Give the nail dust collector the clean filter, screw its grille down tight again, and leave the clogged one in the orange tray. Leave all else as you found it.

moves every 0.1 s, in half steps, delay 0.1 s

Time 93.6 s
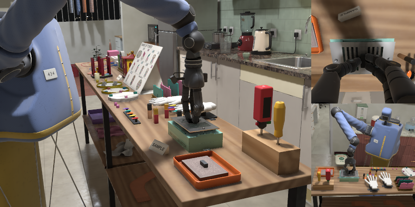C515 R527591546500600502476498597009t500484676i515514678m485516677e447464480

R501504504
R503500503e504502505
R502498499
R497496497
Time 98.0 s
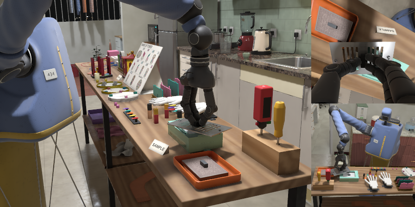C515 R530585520499600503434497575009t500484676i515514678m485516678e437465469

R503496441498466501500
R503494441498466501500
R505494438500466500500
R506496436500466500500e493524475
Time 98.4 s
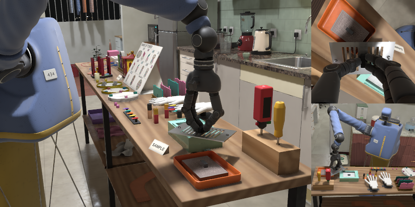C515 R531586505498600503416497554009t500484676i515514678m485516678e433466465

R505496438500466500500e495526476
R505498438500466500500
R504496443498466499500
R502496445498468499500
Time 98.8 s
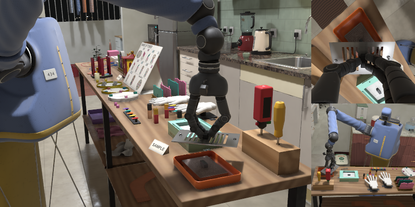C515 R532586492497600503406496534009t500484676i515514678m485516678e431469461

R502496445500470500500
R503500447500470500500e502514493
R504502451498472501500e504526486
R503504453498474501500
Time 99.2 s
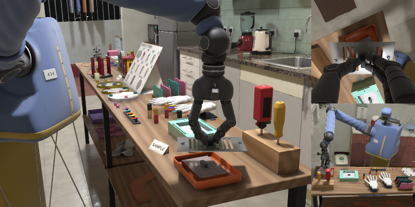C515 R533586480497600502401497511009t500484676i515514678m485516678e430469460

R502506458500476500500
R502508464500478500500
R501510468498482499500
R502512470498484499500
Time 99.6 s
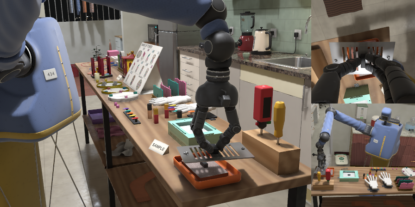C515 R534588470496600502400496493009t500484676i515514678m485516678e430472458

R501512475500486500500
R502514479500486500500e508524493
R501514483499490498500e506532486
R500512487500492500500e507530488
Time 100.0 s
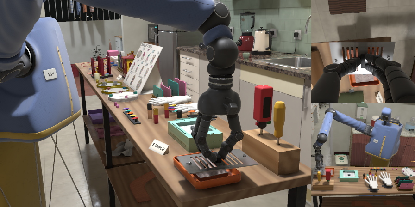C515 R534592463496600501402496480009t500484676i515514678m485516678e431475456

R498510492500494500500
R499510496500496500500
R498510499
R498508501
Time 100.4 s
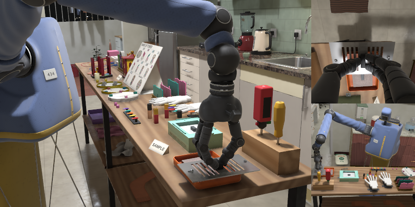C515 R534596461496600501403496476009t500484676i515514678m485516678e431478455

R498504501
R498502501
R499500502
hold
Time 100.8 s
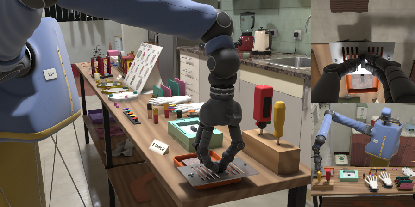C515 R534597461496600501403496477009t500484676i515514678m485516678e431479455

hold
R499496502
R499496502500498500500
hold
hold
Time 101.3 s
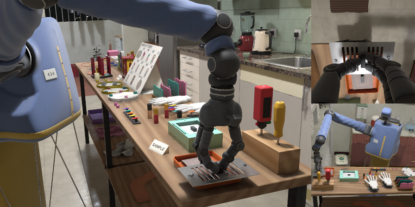C515 R534597461496600501403496476009t500484676i515514678m485516678e431479455

hold
R498500501
R500504500
R502504499498500501500
R502502499
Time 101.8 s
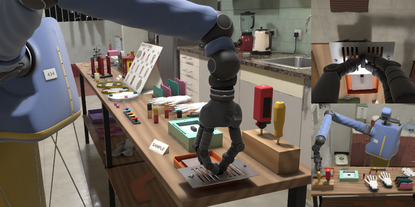C515 R535599461496600501403496476009t500484676i515514678m485516678e432479455

R500502500
R498504501
R498504501
R499504502
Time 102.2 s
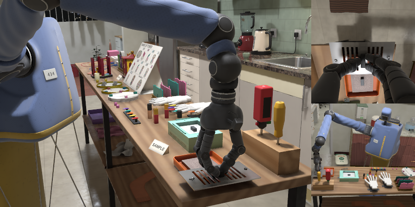C515 R535600460496600501403496476009t500484676i515514678m485516678e433480455

R499504502
R499496502
hold
hold
hold
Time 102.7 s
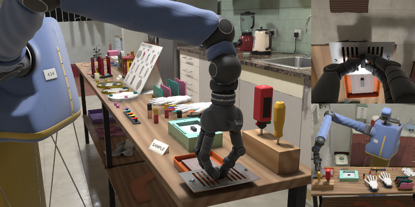C515 R535601460496600501403496476011t500482676i515515678m485517678e433480455

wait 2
Rt500511495i500490496m500491497
Rt500505498i500496498m500496499
Rt500499500i500501500m500501500
Rt500498500i500502500m500502500
Rt500497500i500503500m500503500
Rt500496500i500504500m500504500
Rt500494500i500507500m500505500
hold
Rt500495501
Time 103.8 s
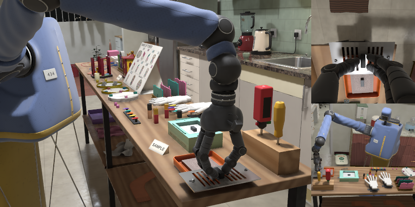C515 R535601460496600501403496476021t500478676i515521678m485522678e433480455

hold
Rt500497501
R499488502
R499476502
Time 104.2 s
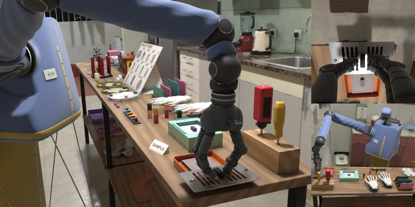C515 R535600460496600501403496476026t500475676i515523678m485523678e432480455

R499460504t500501500
R499452504
R499456502
R499466502
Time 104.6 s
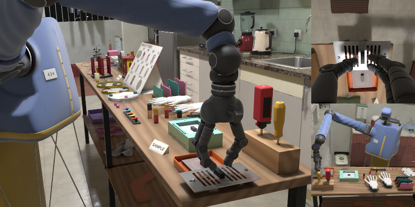C515 R535593460496600501403496476026t500474677i515523678m485523678e431476456

R499478502
hold
hold
hold
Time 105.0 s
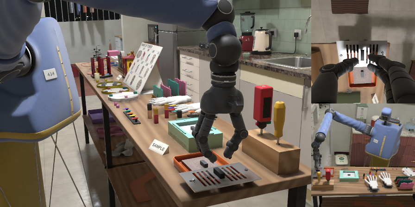C515 R535589460496600501403496476026t500475677i515523678m485523678e431475457

hold
Rt500498501i500502501m500502501
Rt500485505i500515505m500515505
Rt500463507i500539506m500539506
Rt500446502i500550502m500550502
Rt500453496i500547496m500547496
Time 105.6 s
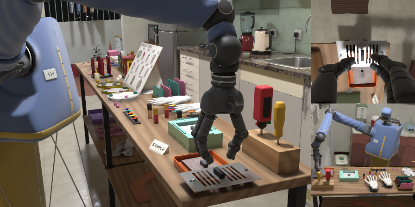C515 R535589460496600501403496476058t500459682i515539683m485539683e431475457

Rt500471494i500533494m500533494
Rt500483494i500518495
hold
Rt500495498
